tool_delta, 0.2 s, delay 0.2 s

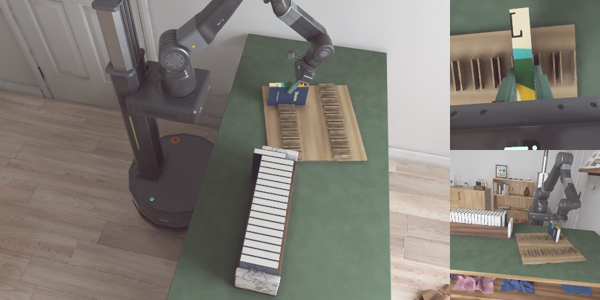R 263 1171 1205, -42 91 0, -1 0 100, 24. Base. Camera 1281, 0 80 60, 100 0 0

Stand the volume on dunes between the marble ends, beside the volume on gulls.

R543486457501489502476 B500500500
